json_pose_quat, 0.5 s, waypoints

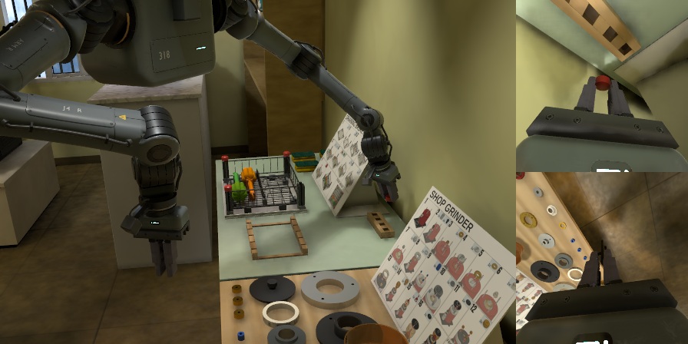R 250 -312 251, 0 0 -100, -94 -34 1, 12. L 421 585 91, 16 37 -91, -92 40 0, 25. Base. Camera 853 -933 742, -50 80 -34, 86 51 -4
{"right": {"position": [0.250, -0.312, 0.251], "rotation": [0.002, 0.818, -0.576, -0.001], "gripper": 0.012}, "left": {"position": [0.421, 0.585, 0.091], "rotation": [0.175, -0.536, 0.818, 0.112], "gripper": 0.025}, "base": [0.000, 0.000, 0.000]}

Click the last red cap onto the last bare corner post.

{"right": {"position": [0.250, -0.313, 0.251]}, "left": {"position": [0.409, 0.561, 0.161], "rotation": [0.176, -0.529, 0.823, 0.111], "gripper": 0.000}}
